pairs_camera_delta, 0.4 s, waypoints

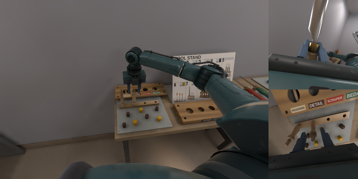R -1 8 623, -1 74 67, 99 -9 11, 44. L -439 -21 48, 56 -75 36, 81 38 -45, 26. Base. Head -25 42. Camera 523, 0 -74 -67

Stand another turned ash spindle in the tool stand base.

R: position x=+0 y=+8 z=+7 rotation rx=+0.2 ry=-0.1 rz=+0.1 | L: position x=+0 y=-1 z=-1 rotation rx=+0.1 ry=+0.0 rz=+0.0 grip=-26 | base forward=+0 left=+0 turn_left=+0.0
